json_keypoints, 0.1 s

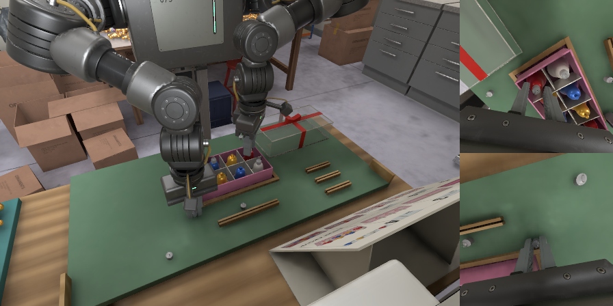R 586 -149 33, 0 0 -100, 3 -100 0, 13. L 469 50 77, 0 0 -100, 73 -69 0, 26. Base. Camera 963 -211 540, -70 29 -66, 38 93 0
{"right": {"points": [585.5, -149.5, 152.7, 585.1, -132.9, 32.8, 586.0, -165.9, 32.7]}, "left": {"points": [469.3, 50.3, 197.2, 486.1, 34.2, 77.2, 452.7, 65.9, 77.1]}, "base": [0.0, 0.0, 0.000]}

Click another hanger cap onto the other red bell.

{"right": {"points": [585.7, -149.7, 175.5, 585.5, -139.5, 55.5, 586.0, -159.5, 55.5]}, "left": {"points": [469.7, 50.3, 223.0, 486.3, 34.1, 103.0, 452.9, 65.9, 103.0]}, "base": [-0.1, 0.0, 0.000]}
